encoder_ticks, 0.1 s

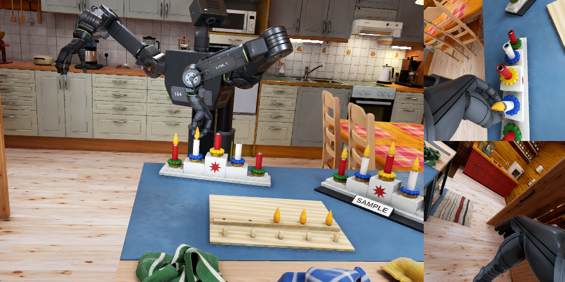R joints -14 128 26 114 101 -54 45, 494 -283 336, 0 0 -100, 100 0 0, 81, tips 13 -10 103, 18 89 104, 3 90 105, -11 90 102, -24 88 86. L joints 125 39 -129 125 116 -75 -140, 380 164 157, 32 -18 -93, 81 -45 37, 14, tips 13 -25 104, 20 -52 105, 5 -51 103, -8 -36 47, -18 -35 43. Torso joints 709. Base. Camera 1519 724 480, -88 -39 -26, -42 91 7
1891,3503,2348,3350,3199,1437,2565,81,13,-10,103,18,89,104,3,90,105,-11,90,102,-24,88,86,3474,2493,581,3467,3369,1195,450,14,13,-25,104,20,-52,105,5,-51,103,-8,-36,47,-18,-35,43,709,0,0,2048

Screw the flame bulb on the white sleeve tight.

1890,3503,2348,3349,3200,1437,2565,81,13,-10,103,18,89,104,3,90,105,-11,90,102,-24,88,86,3473,2493,580,3460,3384,1206,511,17,13,-23,104,20,-54,105,5,-53,103,-9,-36,47,-18,-35,42,709,0,0,2048
